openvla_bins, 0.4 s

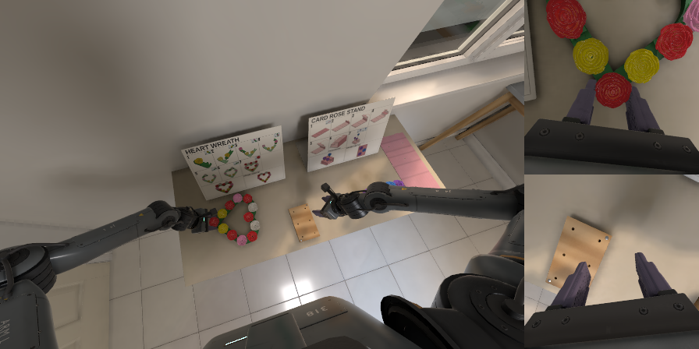R 258 140 789, -22 18 96, 63 -72 28, 66. L -228 221 826, 29 30 91, 15 92 -36, 44. Base. Camera 893, 0 -36 -93

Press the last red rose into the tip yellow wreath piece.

128 128 128 128 128 128 178 128 129 130 128 128 128 94 128 128 128
